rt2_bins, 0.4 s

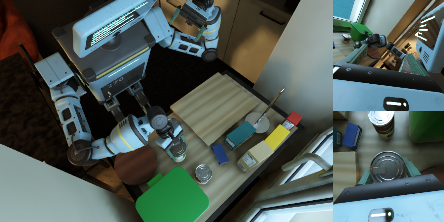R 574 -23 77, 51 9 -86, 18 -98 0, 73. L 289 249 392, 41 -91 -7, -81 -40 42, 110. Camera 776 -198 872, -43 28 -86, 62 78 -6

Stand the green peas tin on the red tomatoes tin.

0 128 128 151 127 129 135 126 128 128 128 128 128 128 0
